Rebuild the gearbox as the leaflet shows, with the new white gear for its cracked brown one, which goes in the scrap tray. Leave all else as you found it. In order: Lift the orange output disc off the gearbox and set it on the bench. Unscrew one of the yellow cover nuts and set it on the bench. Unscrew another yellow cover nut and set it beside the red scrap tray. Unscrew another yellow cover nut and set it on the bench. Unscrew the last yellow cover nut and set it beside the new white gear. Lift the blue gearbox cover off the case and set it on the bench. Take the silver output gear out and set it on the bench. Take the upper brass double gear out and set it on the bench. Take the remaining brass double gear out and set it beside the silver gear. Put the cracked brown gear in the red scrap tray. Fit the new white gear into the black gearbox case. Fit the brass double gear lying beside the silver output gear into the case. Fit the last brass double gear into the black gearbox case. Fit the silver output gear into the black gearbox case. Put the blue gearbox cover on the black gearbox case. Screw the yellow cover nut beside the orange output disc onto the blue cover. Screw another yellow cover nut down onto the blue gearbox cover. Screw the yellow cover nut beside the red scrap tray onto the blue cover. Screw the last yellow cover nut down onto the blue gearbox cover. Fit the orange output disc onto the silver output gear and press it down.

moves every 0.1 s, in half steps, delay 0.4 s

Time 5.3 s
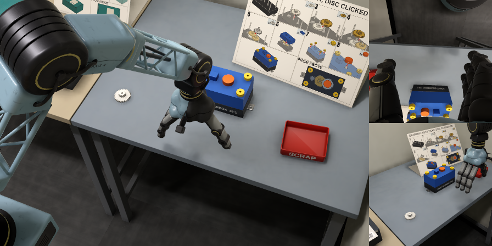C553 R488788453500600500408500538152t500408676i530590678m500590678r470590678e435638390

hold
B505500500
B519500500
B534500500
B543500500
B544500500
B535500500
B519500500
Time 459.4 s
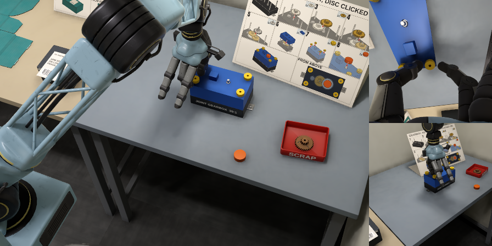C553 R488792508500600500453500412033t500471676i530625657m500527678r470625657e465658415

hold
Rt500507500i500502498m500496501r500502498
Rm500493498
Rt500507500i500502498m500493498
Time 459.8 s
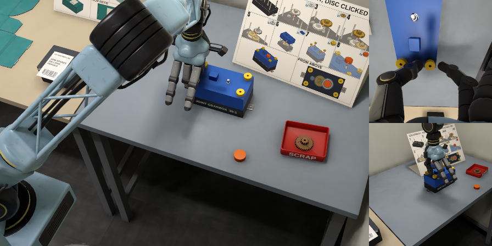C553 R489792508500600500460500408033t500471676i530625657m500527678r470625657e466659414

Rt500506500i500502498m500493498
Rt500508499m500493498
Rt500509498m500493497
Rt500510497
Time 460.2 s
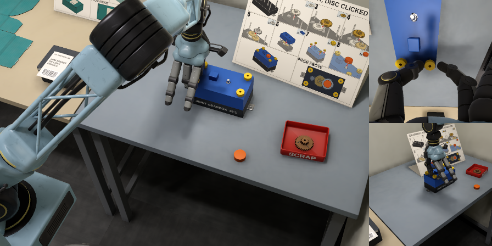C553 R489792508500600500460500408024t500475676i530625656m500523678r470626656e466659414

Rt500511496
Rt500512495m500493498
Rt500513495
Rt500513495
hold
R499500498500506500500
R497500497500538500500
R497498497500574500500
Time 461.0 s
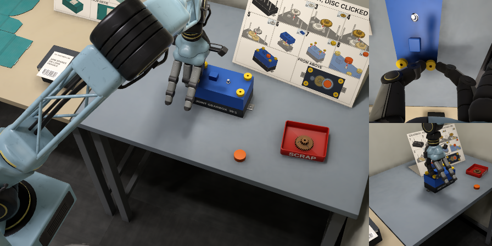C553 R489792509500600500460500408020t500478676i530625656m500521677r470627655e466659414

R496498499500594500500
R496498499500596500500
R496498499500596502500
R496498499500598500500
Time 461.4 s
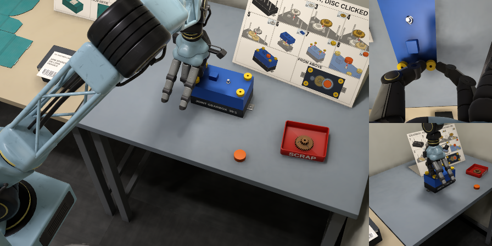C553 R489792509500600500437501423019t500479676i530625656m500521677r470627655e463657416

R496498501500600500500
R496498501500600500500
R496498501500600500500
R495498503500600500500
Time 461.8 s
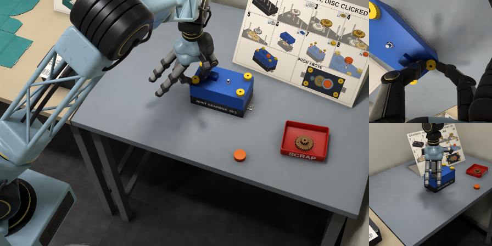C553 R489792508500600500401500483019t500479676i530625656m500521677r470627655e456652423

R495498503500600500500
R497498503500600500500
R497498505500600500500
R497498505500600500500
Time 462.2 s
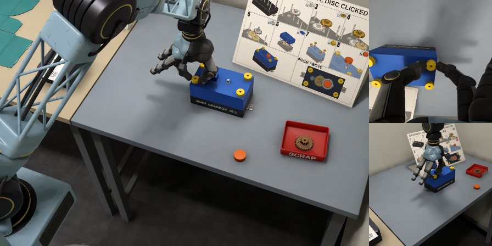C553 R489792508500600500416500554019t500479676i530625656m500521677r470627655e448648430

R499498506500600500500
R499498506500600500500
R499498504500600498500
R501498504500600498500
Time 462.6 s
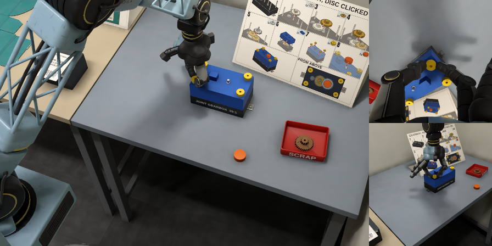C553 R489792508500600500475500597019t500479676i530625656m500521677r470627655e441646436

R501498504500600500500
R501498504500600500500
R501498504500600500500e471500526
R501498504500600500500
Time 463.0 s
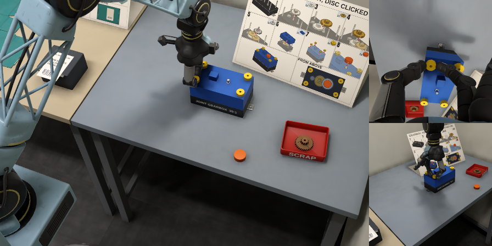C553 R489792508500600500546500589019t500479676i530625656m500521677r470627655e434644443

R501498502500600500500
R501498502500600498500
R502498500500600498500t500501500
R502498500500600500500t500499500
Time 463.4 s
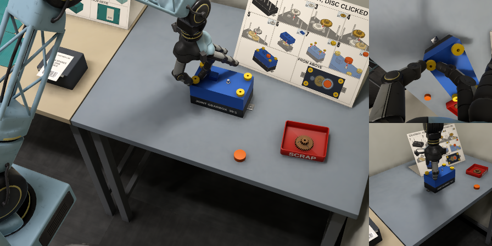C553 R488792508499600500594501534019t500479676i530625656m500522677r470627655e428645449

R502498500500600500500
R500498500500600500500t500502499
R498498500498600500500t500505499
R498498500498598500500t500508498
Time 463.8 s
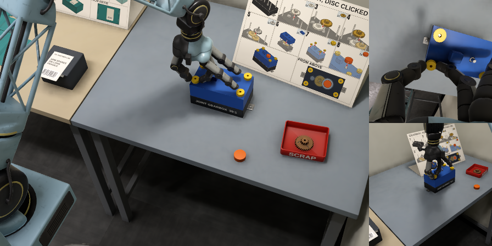C553 R489792508500600501592500462020t500478676i530625656m500521677r470627655e421645455

R498500501500598500500
R498498500500598500500
R498498500500598500500t500503499
R498500501500598500500t500504498
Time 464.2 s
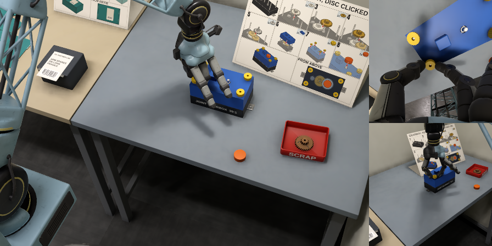C553 R489792508500600500550500413020t500477677i530625656m500520677r470627655e415647461

R498500500500598500500t500505497
R498500501500596500500t500507497
R498498501500590500500t500509496
R498498501500558502500t500511496
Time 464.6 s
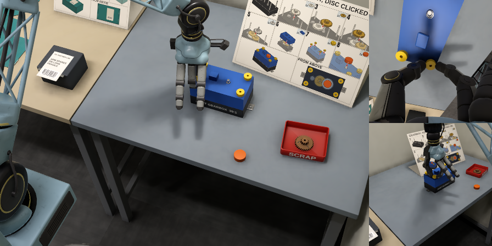C553 R489792508500600501469501405020t500477677i530625656m500521677r470627655e406651470

R498498501498522501500
R498498500
R496498499500498500500
Rt500502500
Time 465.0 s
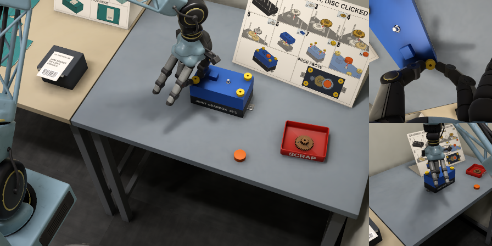C553 R489792508500600501420500440020t500478676i530625656m500521677r470627655e401655476

R498498500500500500500m500494498
R498500500500510500500t500501500i500501499m500498499
R498500501500522500500t500501499i500501500m500501500
R498500500500524500500t500501499
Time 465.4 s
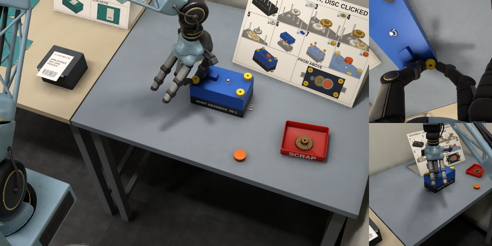C553 R489792508500600500419500441020t500478676i530625656m500520677r470627655e400655476

Rt500500499m500501500
R500500500500472500500t500500499m500502500e503496495
R500498498500428500500t500498499m500503500
R500498498500406500500t500497499m500504500
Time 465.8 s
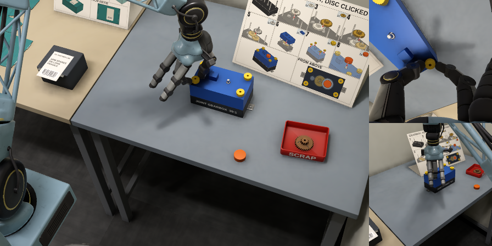C553 R488792509500600500413500451022t500476677i530625656m500521677r470627655e399656477

R500498498500402500500t500496500m500502500
R502500500500404500500
R502500500500404500500i500499501m500501500r500499501
R502498500502404500500m500502501
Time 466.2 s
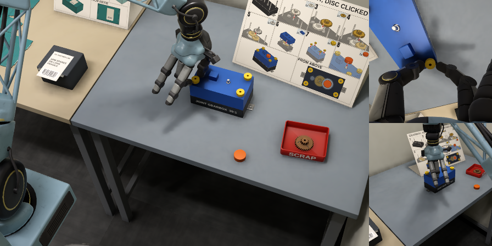C553 R488792508500600500439500421027t500474676i530626656m500524677r470627655e402654474

R500498500502404500500r500498502
R500498498500404500500
R500500500500402500500
R500496500500400500500
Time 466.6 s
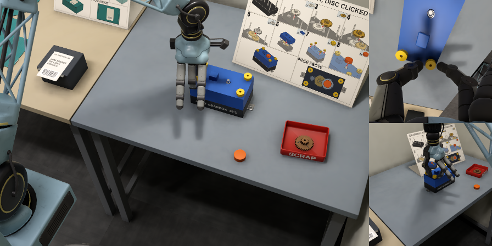C553 R489792508500600500507500400031t500471676i530625656m500525677r470626656e409650467

R500492500500400500500
R500492500500402500500
R502494500500402500500
R502496500502404500500
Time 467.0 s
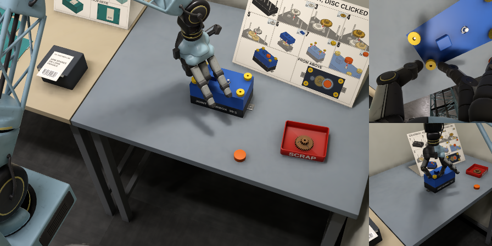C553 R489792508500600500572500431032t500471676i530625657m500526678r470625657e416647460

R500498500501404502500
R500500500500404502500
R500504500500404500500
R500506500500404500500
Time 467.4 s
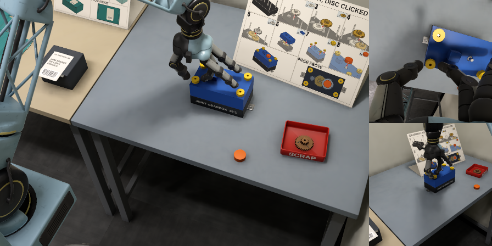C553 R489790509501600500600500498032t500471676i530625657m500526678r470625657e422644453

R498506500500402500500
R500506502500400500500
R498504500500400500500
R500502500500400500500
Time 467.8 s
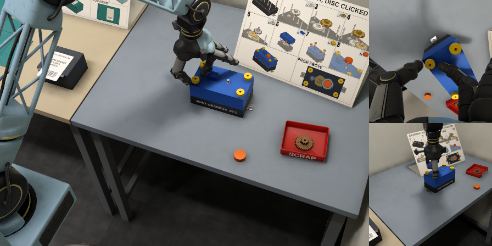C553 R489791509500600500576500565032t500471676i530625657m500526678r470625657e428644447

R500500500500400502500
R500500500500400502500
R500500498500400500500
R499500498500400500500e537508464
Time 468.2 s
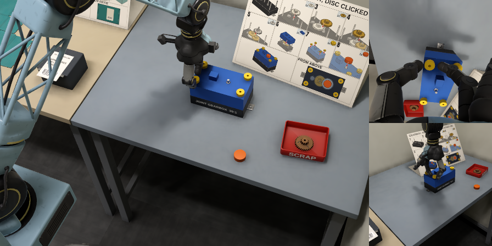C553 R489792509501600500511500599032t500471676i530625657m500526678r470625657e435645441

R498500500500402500500
R500498500500404500500
R498494500500404502500
R499490498500404502500
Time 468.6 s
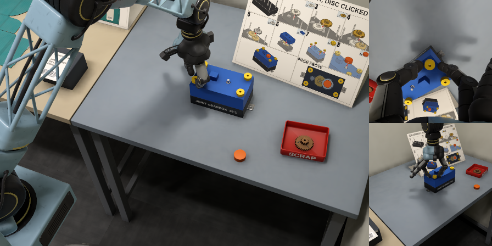C553 R488792509500600500448500585032t500471676i530625657m500526678r470625657e440646437

R502494499502404500500
R500498498502404500500
R500502498500404500500
R500502500500404500500
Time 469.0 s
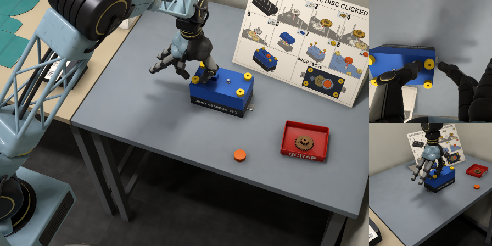C553 R488791509500600500402500520032t500471676i530625657m500526678r470625657e449648427

R500504500500404500500
R500506498500404500500
R500510500500408500500
R500508500500440500500
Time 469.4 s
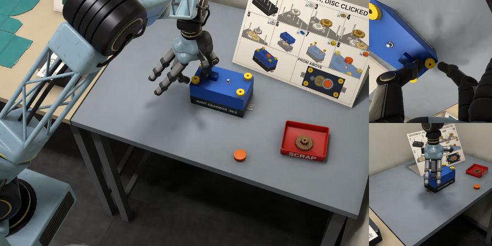C553 R488790508500600500413500450032t500471676i530625657m500526678r470625657e457652421

R500504500500476500500
hold
hold
Rt500506500i500502498m500497501r500502498
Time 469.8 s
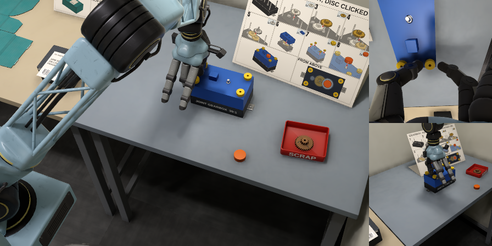C553 R489792508500600500459500409032t500471676i530625657m500526678r470625657e463657416

Rm500493498
Rt500506500i500502498m500493498
Rt500505500i500502498m500493498
Rt500507500m500493498
Rm500493498
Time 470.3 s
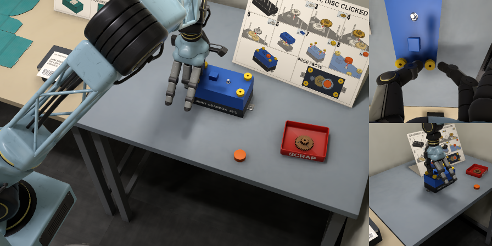C553 R488792508500600500460500408029t500473676i530625656m500526678r470625656e464657416

Rt500507499
Rt500509498
Rt500511497
Rt500512495
hold
